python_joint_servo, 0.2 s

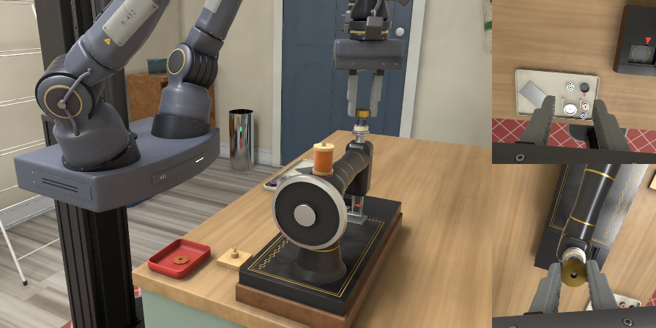R joints -31 56 -15 47 -6 85 89, 612 -9 272, -1 0 -100, -91 -41 1, 26. L joints -12 24 -8 76 -17 80 7, 531 241 321, 0 0 -100, 0 -100 0, 40. Torso joints 529. Base. Camera 814 -787 434, -47 82 -32, 87 49 -1
right.servo_j([-0.547, 0.975, -0.268, 0.821, -0.108, 1.482, 1.545])
right.gripper.move(0.026)
left.servo_j([-0.210, 0.426, -0.145, 1.335, -0.296, 1.397, 0.129])
left.gripper.move(0.040)
torso.move(0.529)
base.move(0.000, 0.000, 0.000)

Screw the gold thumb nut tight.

right.servo_j([-0.584, 0.985, -0.357, 0.822, -0.043, 1.476, 2.022])
right.gripper.move(0.016)
left.servo_j([-0.210, 0.427, -0.145, 1.334, -0.296, 1.397, 0.129])
